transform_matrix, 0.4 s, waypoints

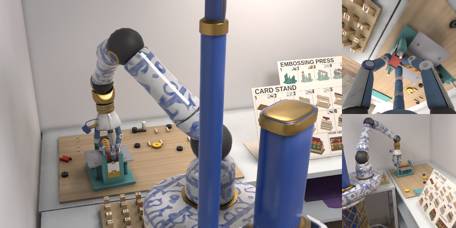R 493 8 144, -8 0 -100, 89 -45 -7, 23, tips 0 -28 152, 13 7 146, -13 7 147. Base. Camera -630 857 935, 63 -65 -43, -72 -70 -1
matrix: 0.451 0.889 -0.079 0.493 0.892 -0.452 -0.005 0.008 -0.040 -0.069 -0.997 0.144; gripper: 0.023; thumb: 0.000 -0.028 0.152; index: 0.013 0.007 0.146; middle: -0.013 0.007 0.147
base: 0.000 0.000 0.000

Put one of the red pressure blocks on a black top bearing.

matrix: 0.449 0.890 -0.079 0.493 0.893 -0.451 -0.005 0.008 -0.041 -0.068 -0.997 0.141; gripper: 0.008; thumb: 0.000 -0.023 0.151; index: 0.012 0.004 0.145; middle: -0.013 0.004 0.146
